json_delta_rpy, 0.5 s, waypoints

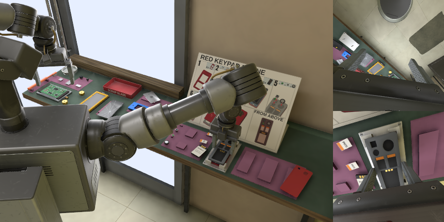R 298 -636 37, 0 -1 -100, -56 -83 0, 65. L 386 -16 331, 0 0 -100, 0 100 0, 110. Base. Camera -608 -363 941, 79 -4 -61, -6 -100 -1

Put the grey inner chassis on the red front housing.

{"right": {"position": {"x": -0.2, "y": -0.7, "z": -6.5}, "grip": 0.63}, "left": {"position": {"x": 0.1, "y": 0.1, "z": 0.0}}}
